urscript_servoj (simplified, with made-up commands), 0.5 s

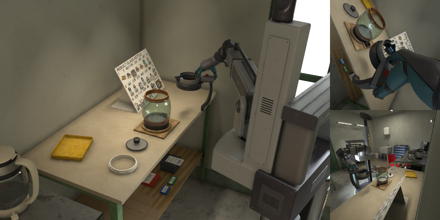R joints 45 93 134 37 -79 -95, 590 -386 245, 17 -19 -97, 74 67 0, 84, tips 15 -3 122, 24 96 121, 6 96 123, -8 28 64, -17 31 57. Torso joints 705. Base. Camera -489 1177 1041, 58 -66 -47, -74 -67 3
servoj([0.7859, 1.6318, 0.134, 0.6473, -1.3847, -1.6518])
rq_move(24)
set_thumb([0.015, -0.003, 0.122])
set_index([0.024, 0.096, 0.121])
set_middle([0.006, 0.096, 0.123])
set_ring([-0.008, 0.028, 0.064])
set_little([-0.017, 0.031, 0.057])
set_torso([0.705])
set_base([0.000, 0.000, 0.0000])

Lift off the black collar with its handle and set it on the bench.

servoj([0.7820, 1.4638, 0.143, 0.6704, -1.2336, -1.7361])
rq_move(65)
set_thumb([0.016, 0.029, 0.121])
set_index([0.023, 0.082, 0.124])
set_middle([0.006, 0.082, 0.123])
set_ring([-0.008, 0.028, 0.063])
set_little([-0.016, 0.031, 0.058])
